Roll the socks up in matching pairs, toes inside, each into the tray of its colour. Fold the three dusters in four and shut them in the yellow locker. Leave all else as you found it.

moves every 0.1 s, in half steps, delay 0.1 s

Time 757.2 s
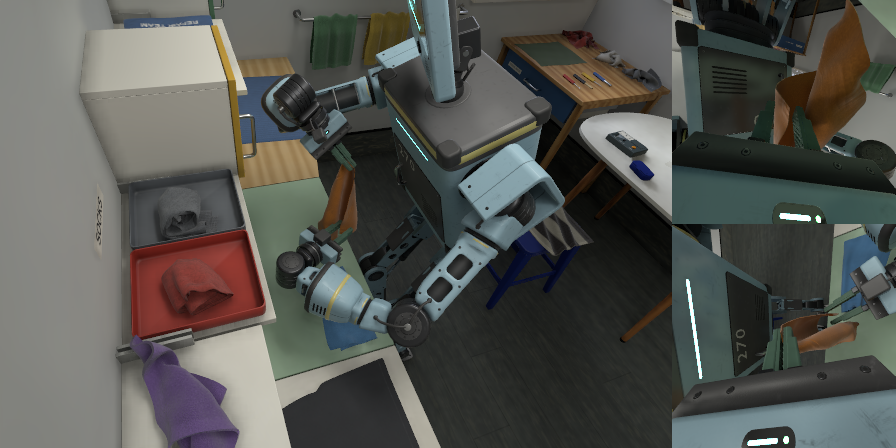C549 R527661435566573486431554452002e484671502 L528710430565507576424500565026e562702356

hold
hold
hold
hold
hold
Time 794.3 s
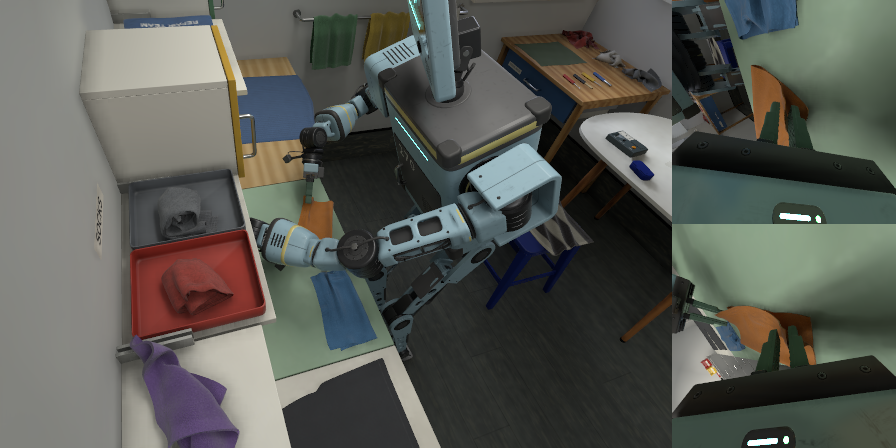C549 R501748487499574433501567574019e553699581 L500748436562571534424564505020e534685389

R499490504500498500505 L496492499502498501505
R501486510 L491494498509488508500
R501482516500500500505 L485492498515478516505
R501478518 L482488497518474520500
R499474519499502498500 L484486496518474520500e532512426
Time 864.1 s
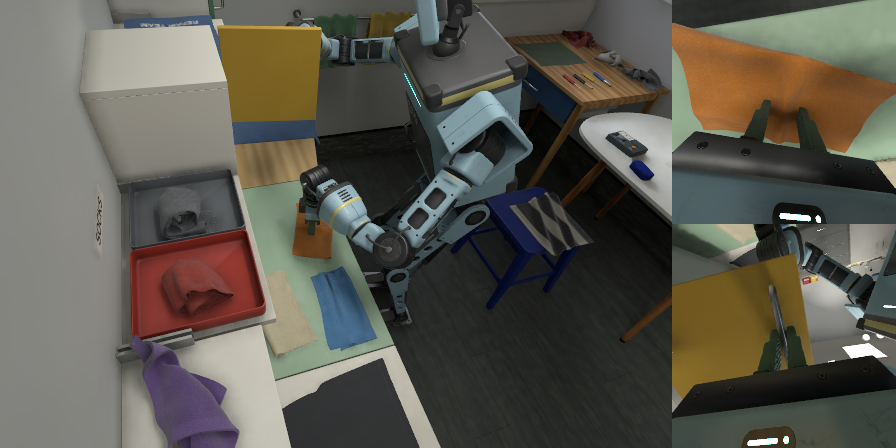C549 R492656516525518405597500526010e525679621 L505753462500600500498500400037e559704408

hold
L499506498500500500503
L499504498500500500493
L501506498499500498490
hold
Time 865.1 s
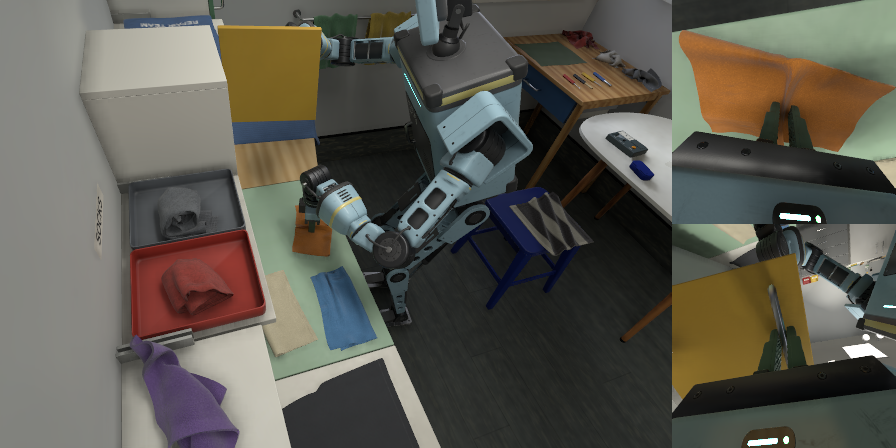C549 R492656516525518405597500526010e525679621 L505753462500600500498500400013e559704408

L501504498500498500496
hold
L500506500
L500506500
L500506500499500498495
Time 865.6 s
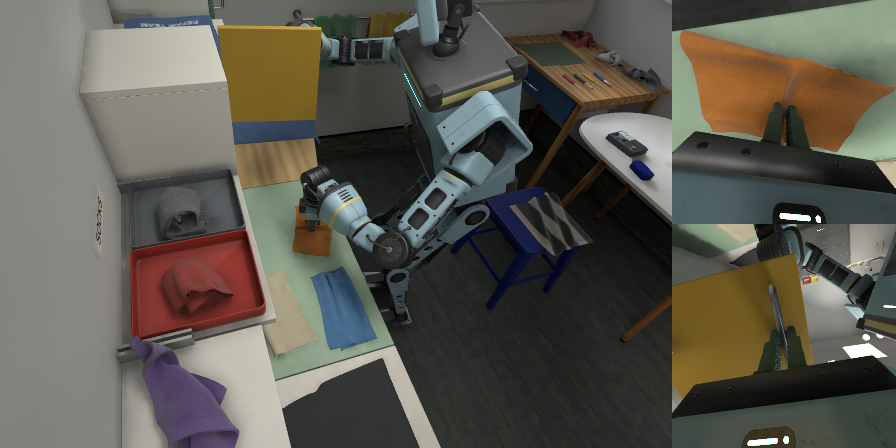C549 R492656516525518405597500526010e525679621 L505753462499600500499500400008e559704408

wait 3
L499504498
hold
L499506498
hold
L499506498500500500500
hold
hold
L499498498
L499496498
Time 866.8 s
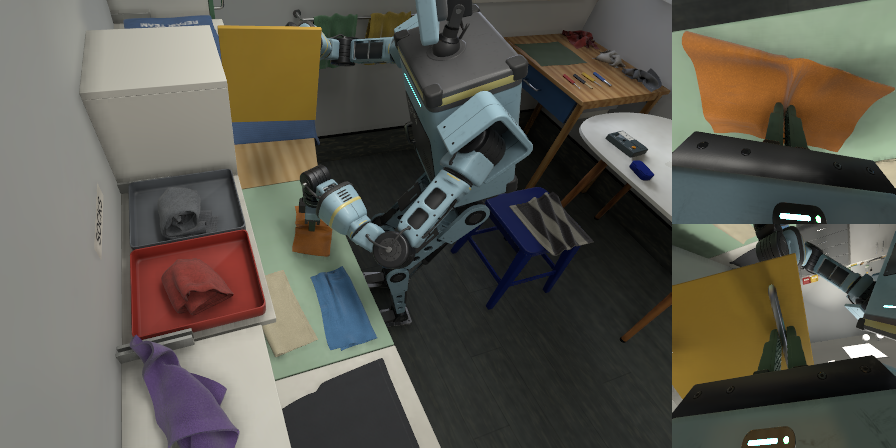C549 R492656516525518405597500526010e525679621 L505753462500600500498500400004e559704408

L499490498
L499486498
L500480500
L500478500
L498474499
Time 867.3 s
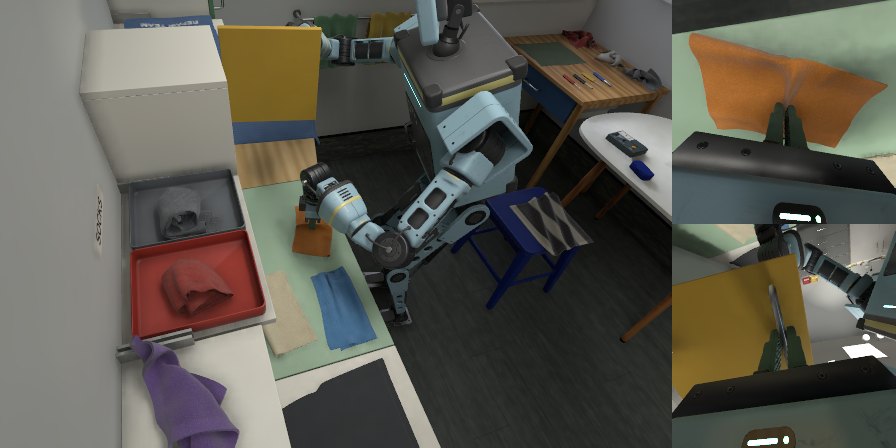C549 R492656516525518405597500526010e525679621 L505750462500600500498500400004e558703407

L498470501
L500466500
L500464500e484478488
L499458498e478466482
L500454500e476462482
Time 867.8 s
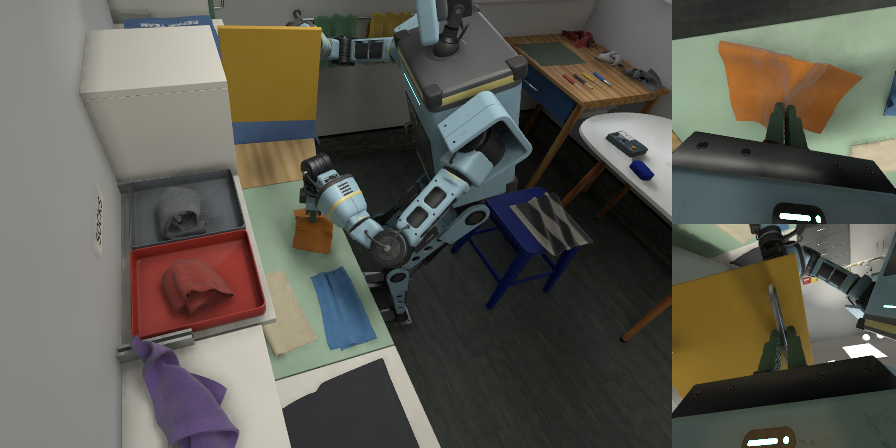C549 R492656516525518405597500526010e525679621 L505742462500600500499500400004e556700406

L500450500e476458482
L500448500e476454482
L498444501e473448481
L500446500e473444481
L500468500e484464488
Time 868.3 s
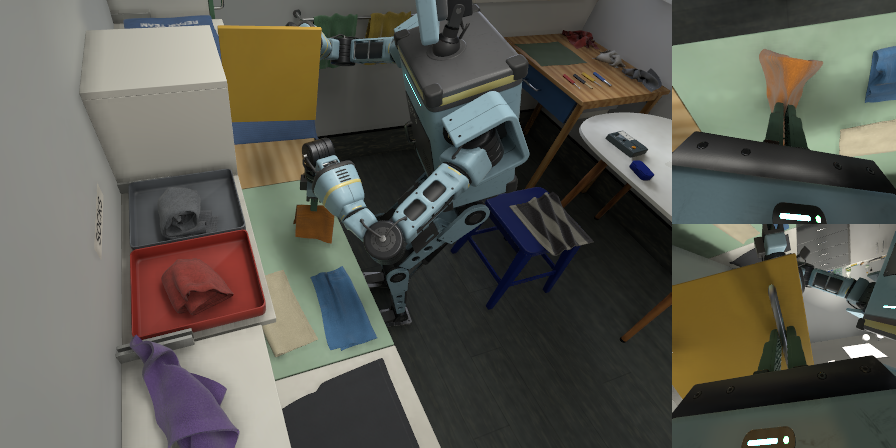C549 R492656516525518405597500526010e525678621 L505727462500600500499500400004e549688401

L498490501
hold
hold
hold
hold
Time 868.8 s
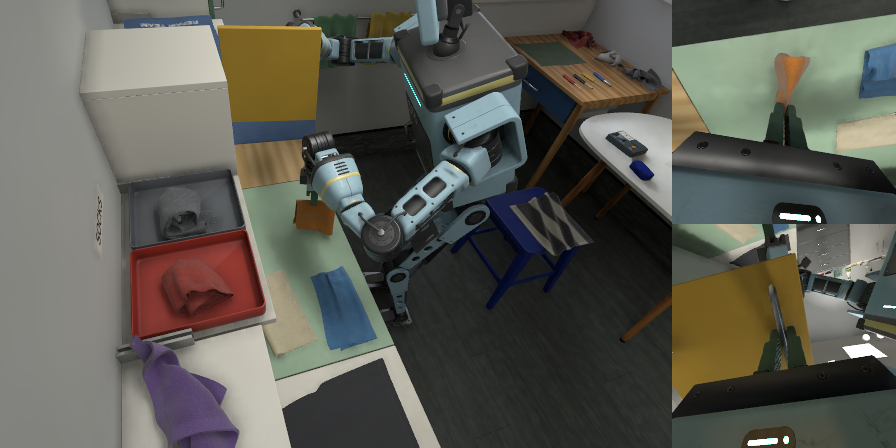C549 R492656516525518405597500526010e525678621 L505722462500600500499500400004e547683399

hold
hold
hold
hold
hold
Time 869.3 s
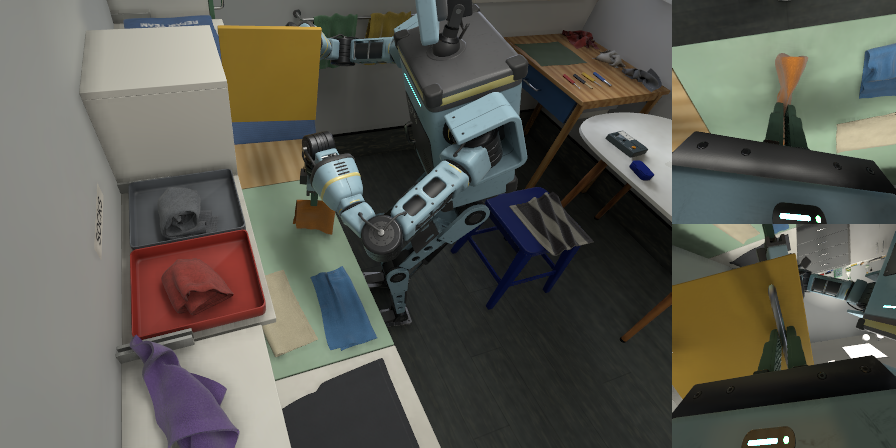C549 R492656516525518405597500526010e525678621 L505722462500600500499500400004e547683399

L490472501490510509500e479466500
L480442502482520516500e459428502
L473430502478522517500e454410505
L473434502478520517500e459410510
L471436500477522519500e464408513
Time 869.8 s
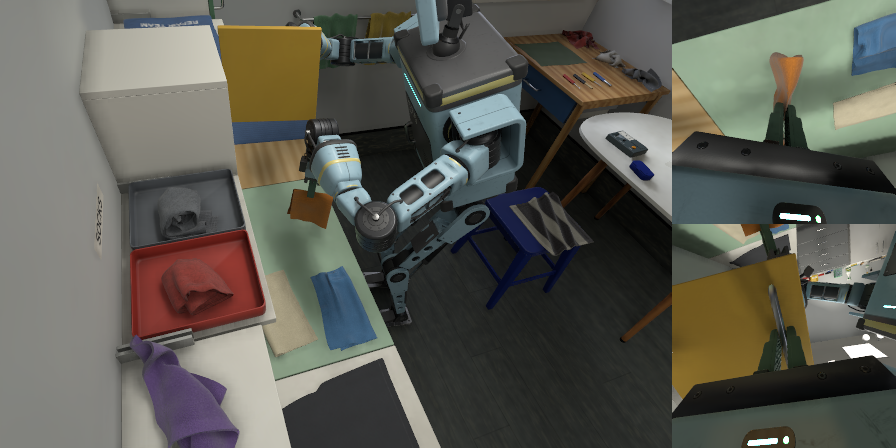C549 R492656516525518405597500526010e525678621 L502712462490599489488488401004e540670400

L473438500477522519500e471408515
L473440502478522517500e477410519
L471442502478522517500e482410522
L470444503478520517500e487416520
L472446504478520517500e492428521
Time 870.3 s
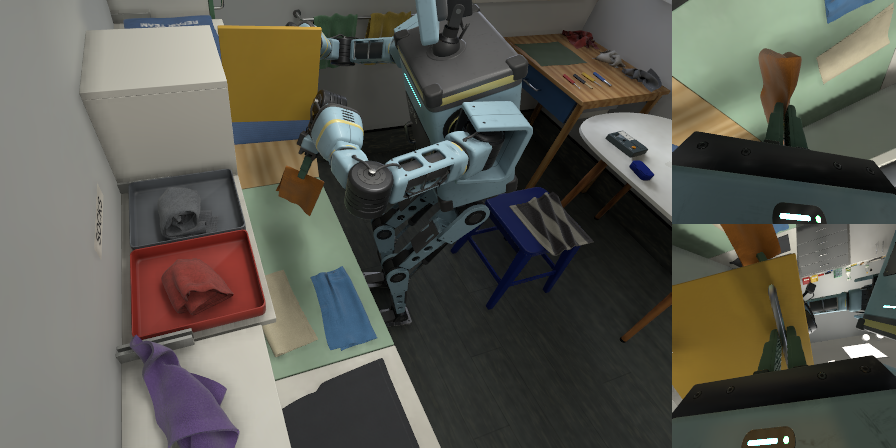C549 R492656516525518405597500526010e525679621 L494695463469591473472464411004e532645404

L472446504478520519500e496442520
L472450504480520518500e497454520
L470450505480520516500e499452519
L471452507478520517500e501444525
L468452505478520519500e504450520
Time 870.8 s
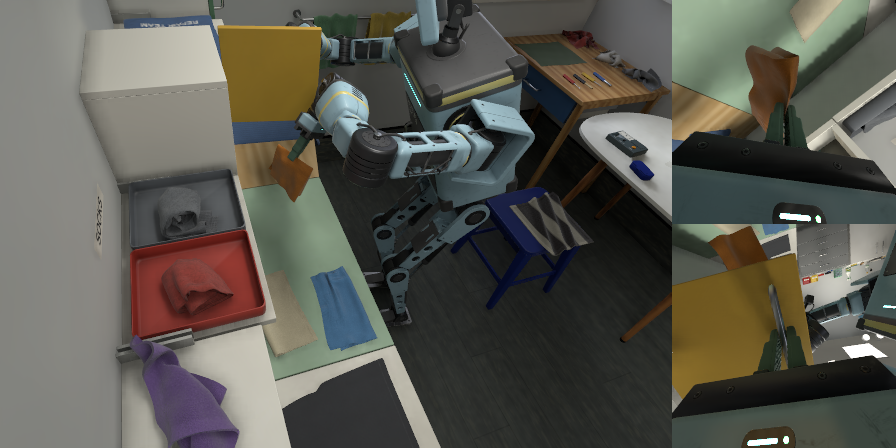C549 R492656516525518405597500526010e525679621 L487682464451579464465444425004e531629410

L468454505480520516500e504466513
L468456505480520516500e503472512
L467454508478520519500e505472509
L467456508478522517500e505474511
L466458506478520517500e507474508
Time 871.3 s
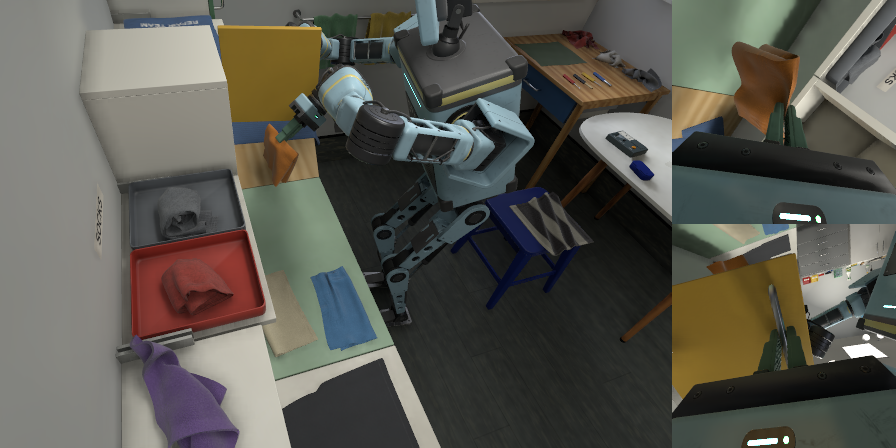C549 R492656516525518405597500526010e525679621 L478667466430560461464423447004e532619414

L462458505480520518500
L462458507480520518500
L462458505478520517500
L461460508478520517500e505494494
L458462506480520516500
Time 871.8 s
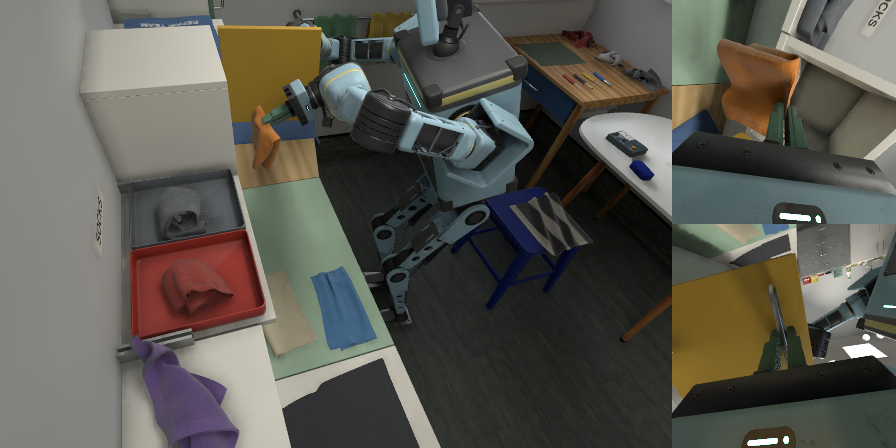C549 R492656516525518405597500526010e525679621 L469657467416541465469410468004e534613415

L456462507480520518500
L456462507478520519500
L460468506480520516500
L476480503488512510500
L492494500497504503500
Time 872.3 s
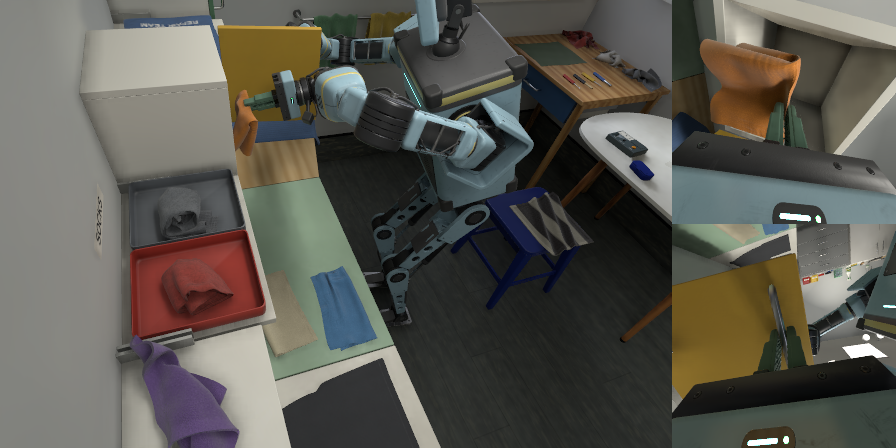C549 R492656516525518405597500526010e525679621 L456645469405519477482402495004e535612414

hold
hold
hold
hold
hold
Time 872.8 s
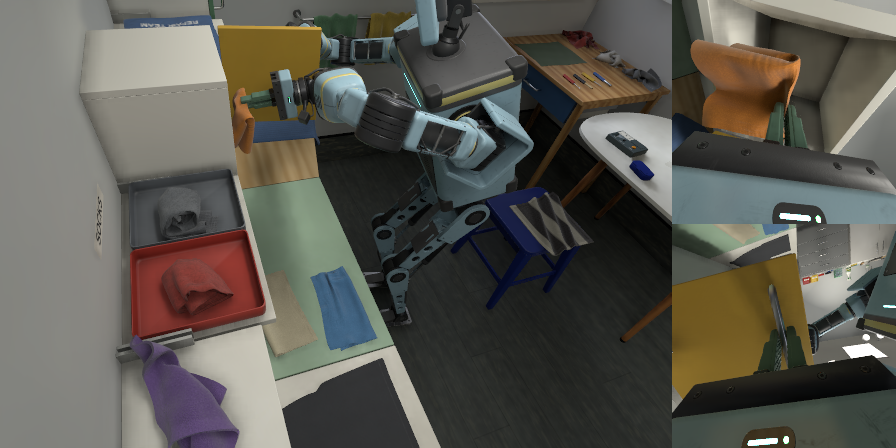C549 R492656516525518405597500526010e525679621 L455645469404518479483402496004e535611413

hold
hold
hold
hold
hold
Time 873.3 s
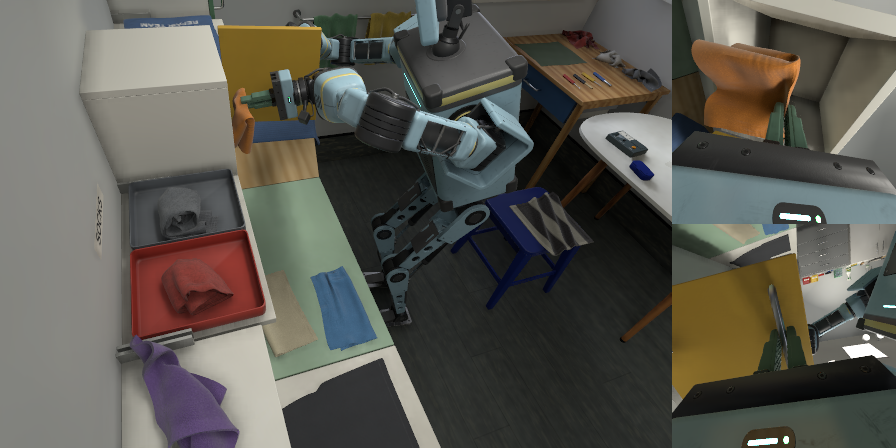C549 R492656516525518405597500526010e525679621 L455645469404518479483402496004e535611414

hold
hold
hold
hold
hold
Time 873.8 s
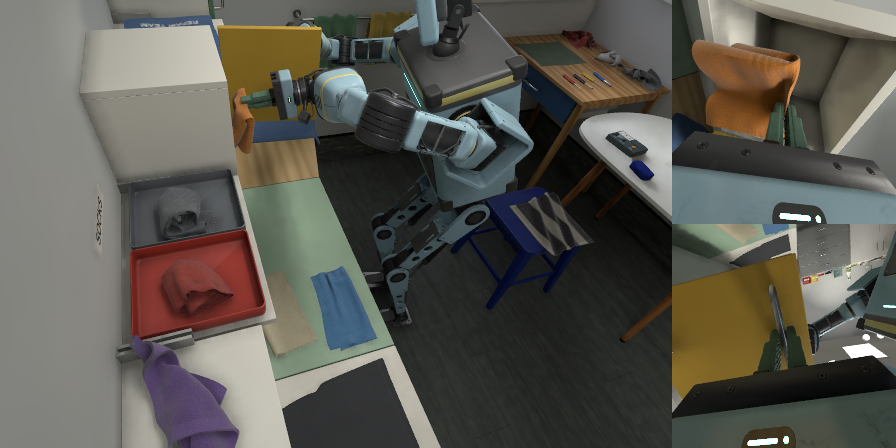C549 R492656516525518405597500526010e525679621 L455645469404518479483402496004e535611414

hold
hold
hold
hold
L469488495498498509500
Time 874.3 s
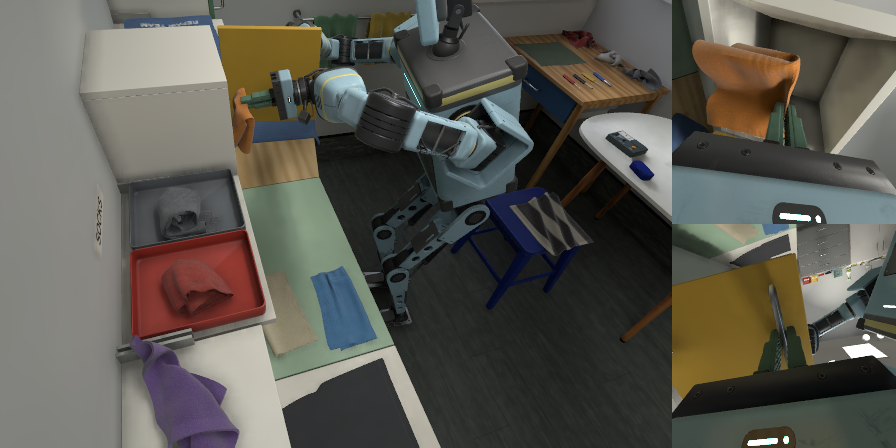C549 R492656516525518405597500526010e525679621 L455645469404518479483402496004e535611414

L438478489496496516500
L426486484497496511500e485510521
L424496483497496505500e484512524
L424498483499496504500e484514524
L424502483499496502500
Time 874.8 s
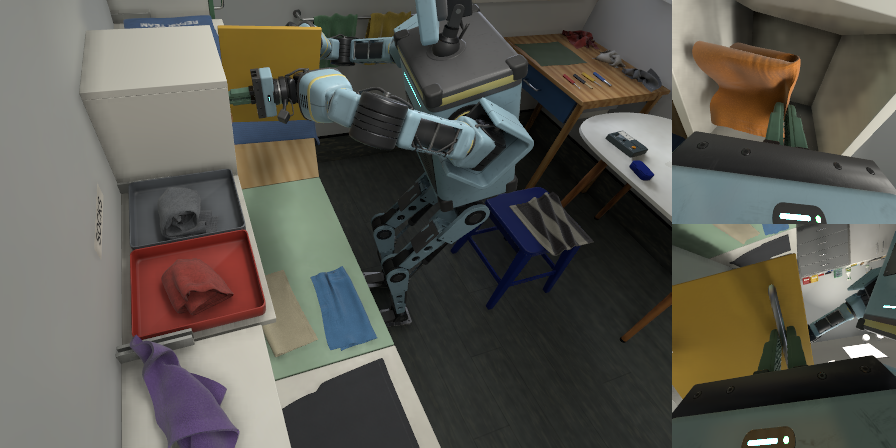C549 R492656516525518405597500526010e525678621 L441641466404509475491400498004e532614418

L425500480499494502500
L430500481501494502500
L434502480
L437502479
L437502479500498500500e485518534
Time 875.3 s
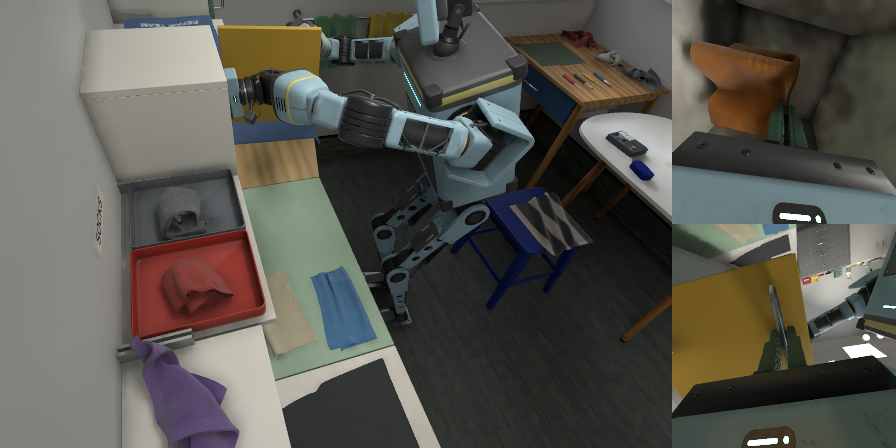C549 R492656516525518405597500526010e525678621 L421641461405508470493400498004e527620425

L440502480
L445504483
L451506483499500498500
L465504487499498498500
L479504494
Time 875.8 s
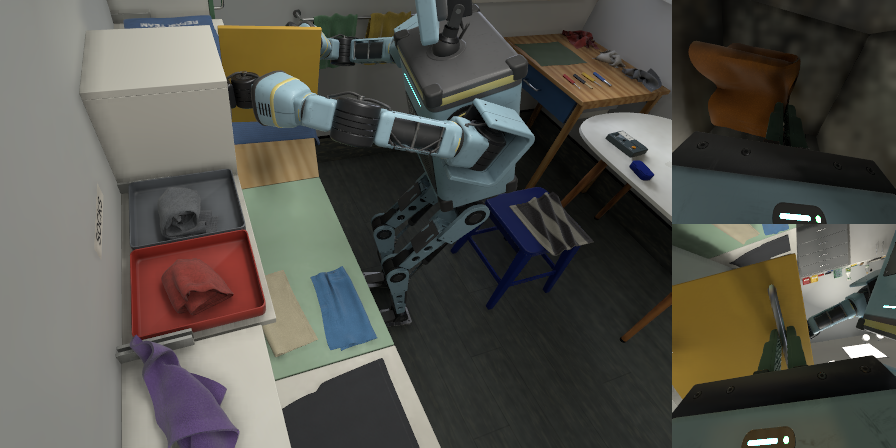C549 R492656516525518405597500526010e525678621 L405642455405508469492400498004e523627434

L493510498501500496500
L504518501502500493500
L511520503504500493500
L514522504503500491500
L516520506503500491500
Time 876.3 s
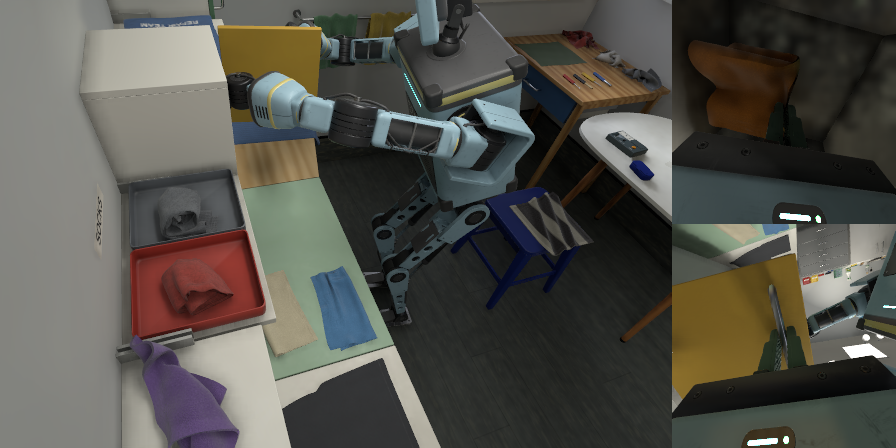C549 R492656516525518405597500526010e525678621 L404645455406513469488401496004e523629435

L519518507502500491500
L521516506502500493500
L521516506502500493500e503488491
L521516506502500493500
L521514506502500491500
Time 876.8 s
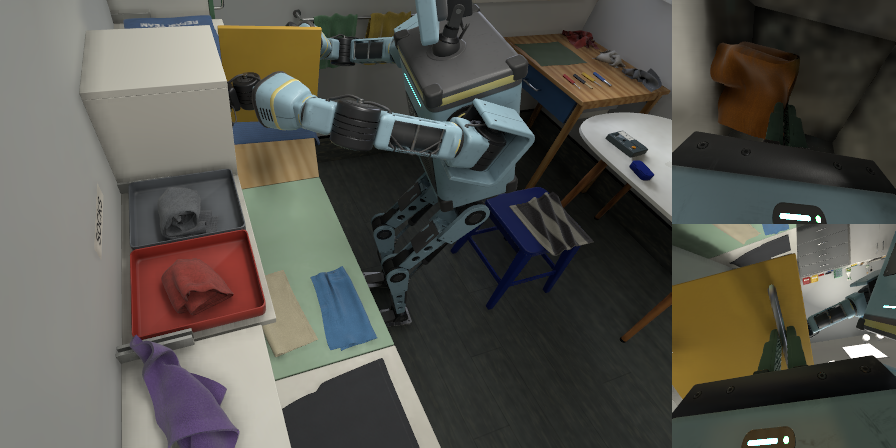C549 R492656516525518405597500526010e525678621 L410650457407521469480402493004e524627432

L521516506502500491500
L521516508503500491500
L521518508503500489500
L521518508503500489500
L521520506503498491500
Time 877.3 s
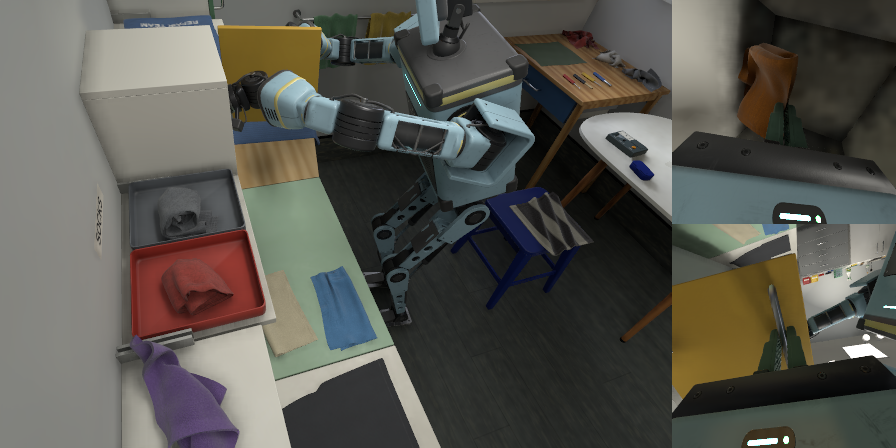C549 R492656516525518405597500526010e525678621 L416654459409529470472404491004e525625429

L519518507503500491500
L512512505
hold
hold
hold
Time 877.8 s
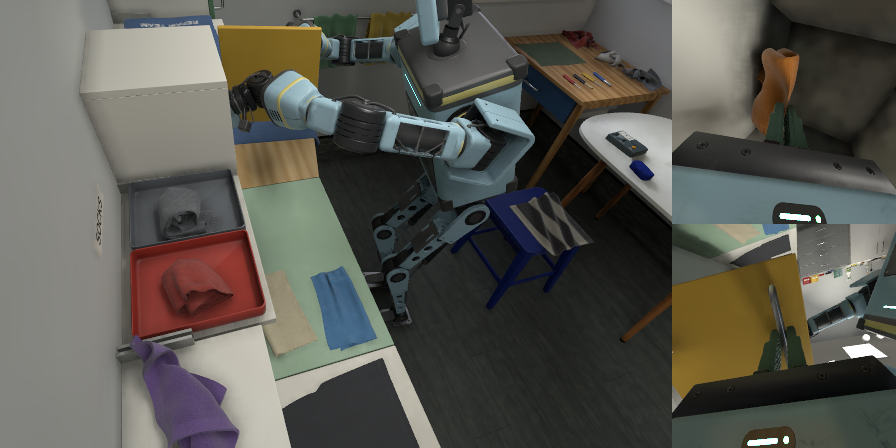C549 R492656516525518405597500526010e525678621 L420658461411536471466407489004e525625427

L507508504501500496500
L516516506503500491500
L520518504503500489500
L518518505503498489500e502494499
L516520506503498489500e502496499
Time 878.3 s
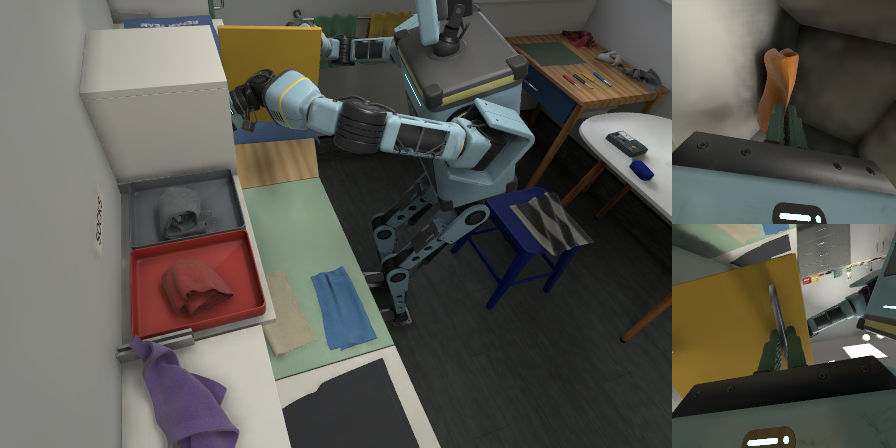C549 R492656516525518405597500526010e525678621 L423660462413541471461409487004e526624426

L516520506503500489500e503494497
L516520506503500489500e501498498
L516518506503500489500
L514522504504500486500
L514520504505500488500
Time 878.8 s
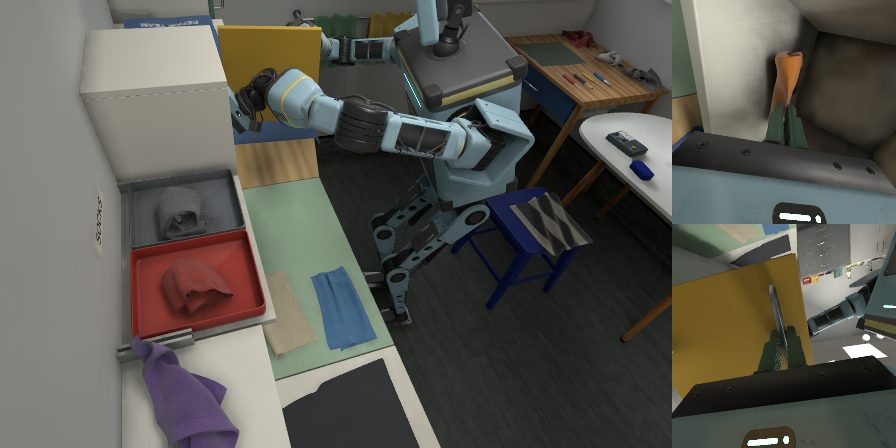C549 R492656516525518405597500526010e525679621 L428665463418550472452414484004e526624426

L514520504505500488500
L512518505503500489500
L507510504
L502504501501500498500
hold
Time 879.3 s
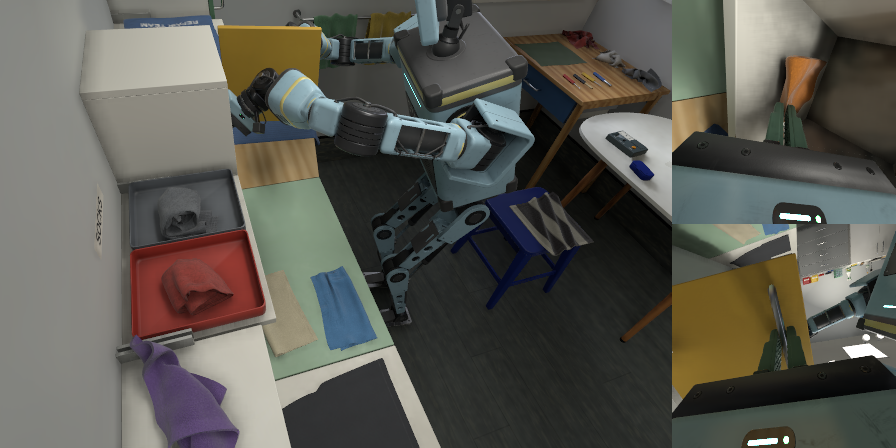C549 R492656516525518405597500526010e525679621 L431670465423559474444419481004e526625425

hold
L501506502499500498500
L505510503501500496500
L505510503
L504508501501502498510
